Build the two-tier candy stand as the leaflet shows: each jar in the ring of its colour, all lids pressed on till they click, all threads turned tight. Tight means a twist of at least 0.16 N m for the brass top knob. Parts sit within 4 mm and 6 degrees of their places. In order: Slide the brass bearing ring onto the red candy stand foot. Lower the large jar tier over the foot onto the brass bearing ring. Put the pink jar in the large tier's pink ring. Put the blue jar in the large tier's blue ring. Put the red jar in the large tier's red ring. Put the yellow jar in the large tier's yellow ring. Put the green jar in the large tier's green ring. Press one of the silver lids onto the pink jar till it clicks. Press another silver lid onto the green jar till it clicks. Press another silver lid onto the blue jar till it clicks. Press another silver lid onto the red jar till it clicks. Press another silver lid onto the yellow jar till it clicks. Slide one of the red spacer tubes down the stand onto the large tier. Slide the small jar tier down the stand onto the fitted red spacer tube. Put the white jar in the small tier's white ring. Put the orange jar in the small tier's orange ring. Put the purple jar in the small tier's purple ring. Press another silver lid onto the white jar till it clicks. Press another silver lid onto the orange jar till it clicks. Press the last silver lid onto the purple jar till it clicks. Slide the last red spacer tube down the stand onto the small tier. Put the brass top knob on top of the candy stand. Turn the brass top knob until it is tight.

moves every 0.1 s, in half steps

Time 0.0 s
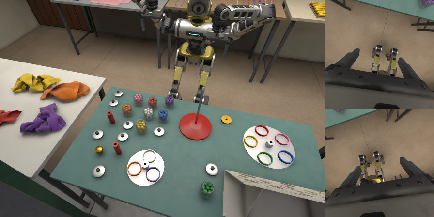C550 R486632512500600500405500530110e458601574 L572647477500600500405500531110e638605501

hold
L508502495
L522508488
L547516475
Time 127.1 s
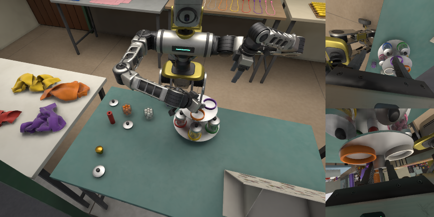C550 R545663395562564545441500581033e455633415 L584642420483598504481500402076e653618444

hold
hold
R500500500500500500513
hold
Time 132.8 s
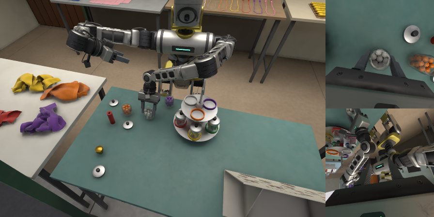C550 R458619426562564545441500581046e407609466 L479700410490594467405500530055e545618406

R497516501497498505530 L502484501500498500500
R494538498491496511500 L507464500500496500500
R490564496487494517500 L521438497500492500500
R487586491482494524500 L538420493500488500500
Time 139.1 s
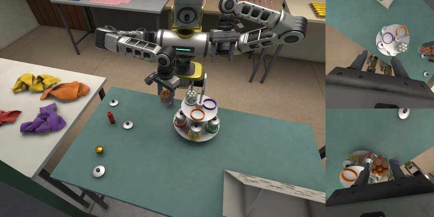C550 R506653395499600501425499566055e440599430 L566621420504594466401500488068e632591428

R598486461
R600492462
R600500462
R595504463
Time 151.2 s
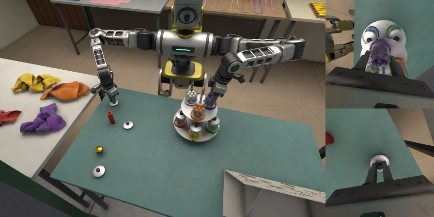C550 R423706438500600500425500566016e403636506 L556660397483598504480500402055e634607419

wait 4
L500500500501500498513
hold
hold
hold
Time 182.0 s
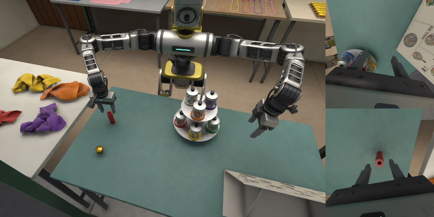C550 R427686402500600500400500510052e402627470 L593662357483599504480501402068e637614418

hold
R500498500
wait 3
R500510500502500501500
R500522500
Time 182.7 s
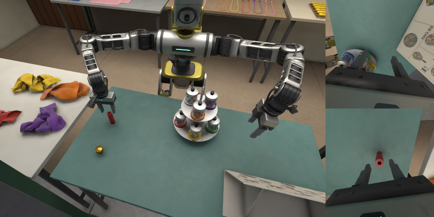C550 R427686402500600500400500510052e402628470 L593662357483599504480501402068e637614418

R501532498
R500536500
R500530500
R500520500
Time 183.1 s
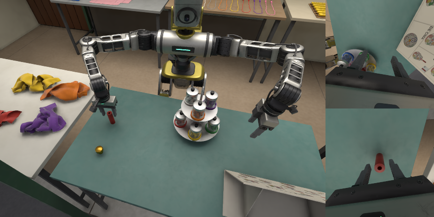C550 R427693402499600501400499510052e402629469 L593662357483599504480501402068e637614418

R500510500
hold
hold
R500500500500500500471
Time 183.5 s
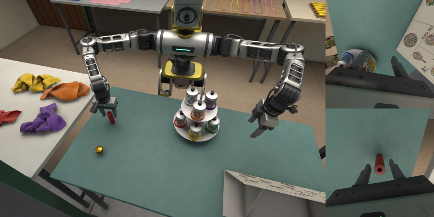C550 R427694402499600500400499510052e402630469 L593662357483599504480501402068e637614418

hold
hold
hold
hold
R500500500500500500493
R500500500500500500504
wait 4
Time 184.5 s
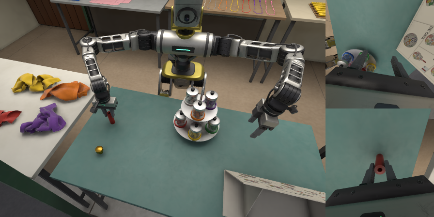C550 R427694402499600500400499510027e403630469 L593662357483599504480501402068e637614418

R503482499
R509462501
R527440498
R544424497
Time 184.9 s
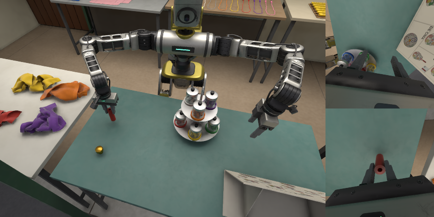C550 R431685402499600500400499510027e403628468 L593662357483599504480501402068e637614418

R557414496
R563412495e514466466
R564414496e517458466
R566416497
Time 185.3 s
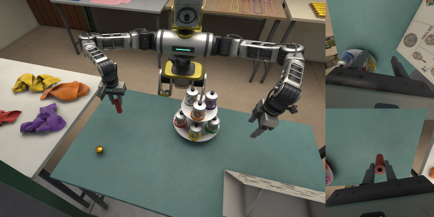C550 R445666401499600500400499510027e405621462 L593662357483599504480501402068e637614418

R567416495
R567416495
R567416495
R566416497
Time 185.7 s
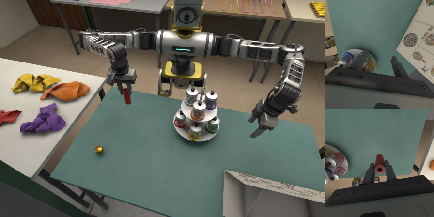C550 R459648400499600500400499510027e412612452 L593662357483599504480501402068e637614418

R566416497e541446465
R567418495e548432473
R571420496e556430476
R577424494e562430480
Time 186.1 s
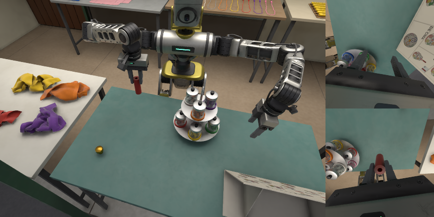C550 R474630399499600501400499510027e422599446 L593662357483599504480501402068e637614418

R581432495e568436479
R587440494e570450476
R591450494e575460472
R599458494e582458479
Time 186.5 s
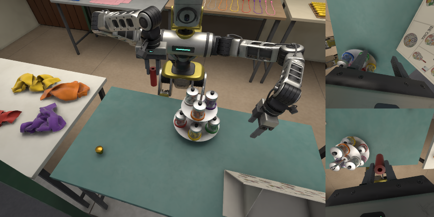C550 R493618397499600501400499510027e438587440 L593662357483599504480501402068e637614418

R603470494e587458486
R604478493e590468486
R604488493e590482481
R607496492e591492480
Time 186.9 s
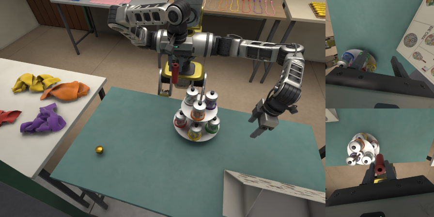C550 R516614396499600501401499510027e458580436 L593662357483599504480501402068e637614418

R609500493e594498482
R606502494e598504487
R596506495
R580508497
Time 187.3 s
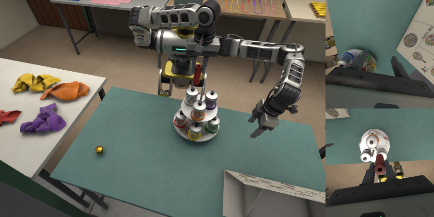C550 R538615394499600501400499510027e479581433 L593662357483599504480501402068e637614418

R557510496
R534510498
R515506498
hold
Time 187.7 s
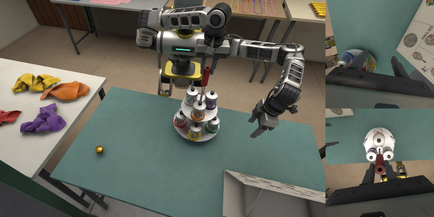C550 R544616394499600500400499510027e487583432 L593662357483599504480501402068e637614418

hold
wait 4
R500502500
R499508502501500498500
R497512501
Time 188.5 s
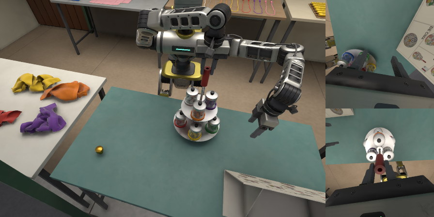C550 R544617394500600501400500510027e487583432 L593662357483599504480501402068e637614418

R497510501
R500510500498500499500
R500512500
R500512500
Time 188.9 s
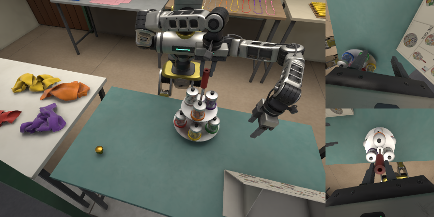C550 R544620394501600500400501510027e484584431 L593662357483599504480501402068e637614418

R500510500
R500510500
R500512500
R500512500
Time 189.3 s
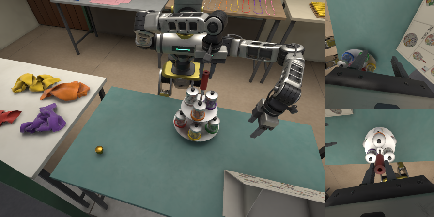C550 R544622394501600500400501510027e483584430 L593662357483599504480501402068e637614418

R500510500
R500508500
R500508500
hold
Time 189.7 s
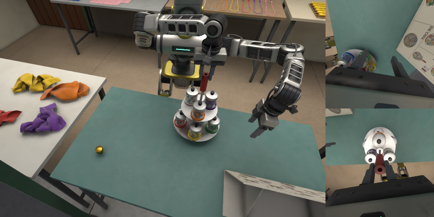C550 R544624394501600500400501510027e483585430 L593662357483599504480501402068e637614418

R500502500
hold
hold
R499502502
R499514502
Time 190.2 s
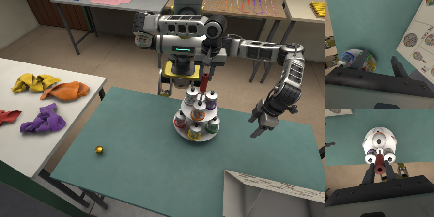C550 R544625394501600500400501510027e482585430 L593662357483599504480501402068e637614418

R500530500
R500552500e489510491
R500568500502500501500e487516487
R499568502e488518485
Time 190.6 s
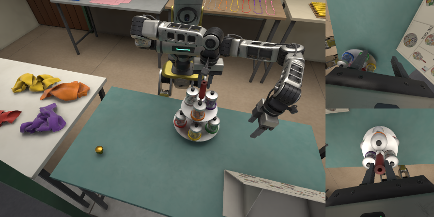C550 R544637394501600500400501510027e480587428 L593662357483599504480501402068e637614418

R499558502e491518487
R497542501e494512491
R497526501
R499512502
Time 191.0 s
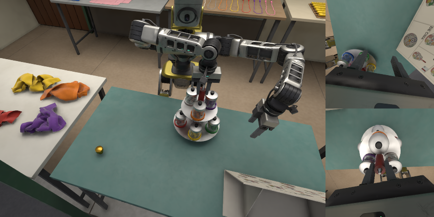C550 R544645394501600500400501510027e479590425 L593662357483599504480501402068e637614418

hold
hold
R500500500
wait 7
R500500500500500500513
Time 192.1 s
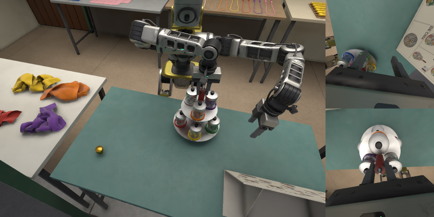C550 R544645394500600500400500510028e479590425 L593662357483599504480501402068e637614418

hold
hold
hold
R500496500
R500482500
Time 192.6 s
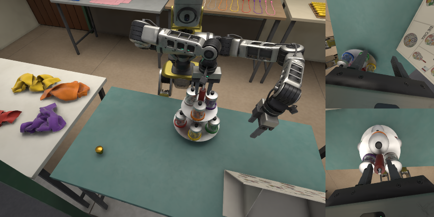C550 R544644394500600500400500510040e479590425 L593662357483599504480501402068e637614418

R497466501
R492458497500504500500
R486464489500510500500
R471484475500522500500
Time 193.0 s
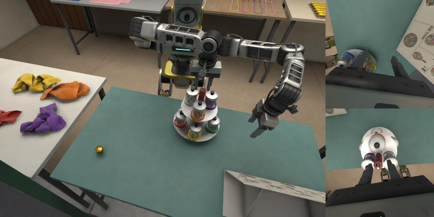C550 R542637392501600500401500515040e479588427 L593662357483599504480501402068e637614418

R455504462500532500500
R448518455500536500500
R446524454500538500521
R448526455500538500500
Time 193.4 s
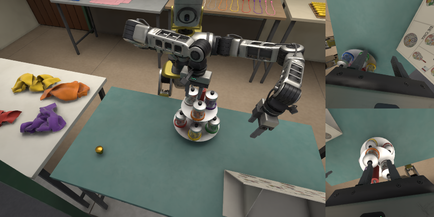C550 R531641383501600500409501541040e473590426 L593662357483599504480501402068e637614418

R448526455500536500500
R448526455500538500500e482508495
R448528455499538502500
R448526455499538502500
